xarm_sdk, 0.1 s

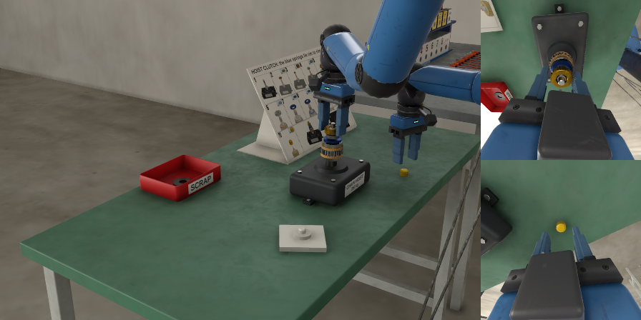R 520 -225 56, 0 0 -100, 0 -100 0, 45. L 564 1 169, 0 0 -100, -99 -15 0, 48. Base. Camera -528 917 650, 80 -47 -37, -51 -86 -1
right.set_servo_cartesian([519.7, -224.6, 55.6, 179.9, 0.0, 0.2])
right.set_gripper_position(411)
left.set_servo_cartesian([563.7, 0.9, 168.8, -179.8, 0.0, -81.6])
left.set_gripper_position(437)
base.move(0.0, 0.0, 0.0)

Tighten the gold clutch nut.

right.set_servo_cartesian([519.8, -224.5, 55.5, 179.9, 0.0, 0.2])
left.set_servo_cartesian([563.4, 1.0, 168.7, -179.8, 0.0, -54.7])
base.move(0.1, 0.1, 0.0)
